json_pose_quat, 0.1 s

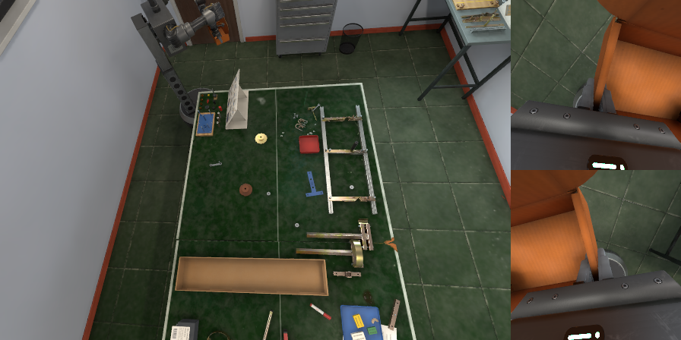R 476 -75 162, 21 -1 -98, -4 -100 0, 9. L 485 135 162, 20 -1 -98, -4 -100 0, 9. Base. Camera -32 -2000 1584, 9 37 -93, 87 -48 -10
{"right": {"position": [0.476, -0.075, 0.162], "rotation": [0.004, 0.994, -0.021, 0.106], "gripper": 0.009}, "left": {"position": [0.485, 0.135, 0.162], "rotation": [0.001, 0.995, -0.022, 0.102], "gripper": 0.009}, "base": [0.000, 0.000, 0.000]}

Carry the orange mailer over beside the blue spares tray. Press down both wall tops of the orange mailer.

{"right": {"position": [0.474, -0.075, 0.163], "gripper": 0.005}, "left": {"position": [0.484, 0.134, 0.163], "rotation": [0.003, 0.994, -0.022, 0.104], "gripper": 0.000}, "base": [0.046, -0.002, -0.101]}
